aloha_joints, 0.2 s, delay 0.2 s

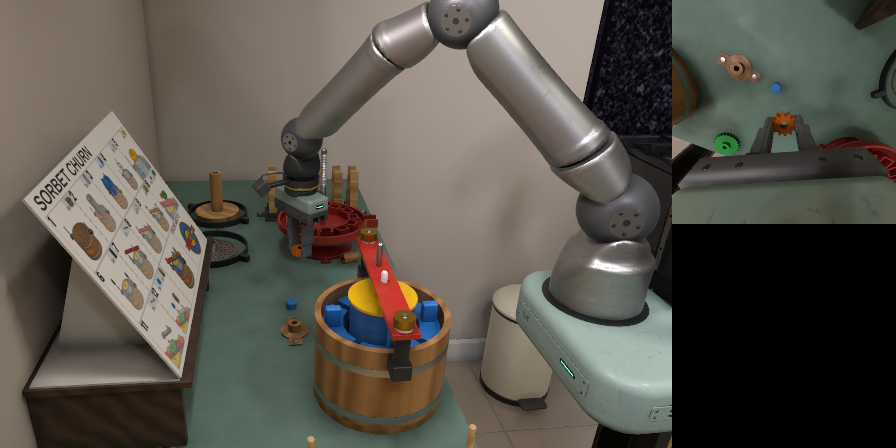R joints 18 39 -16 99 15 44 105, 506 -270 121, 1 0 -100, 54 -84 1, 29. Torso joints 534. Base. Camera 596 734 632, -14 -90 -41, -99 14 3
[0.320, 0.678, -0.280, 1.728, 0.261, 0.762, 1.840, 0.26, 0.534, 0.000, 0.000, 0.000]

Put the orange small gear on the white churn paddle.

[0.184, 0.456, -0.315, 1.865, 0.190, 0.851, 1.907, 0.17, 0.534, 0.000, 0.000, 0.000]
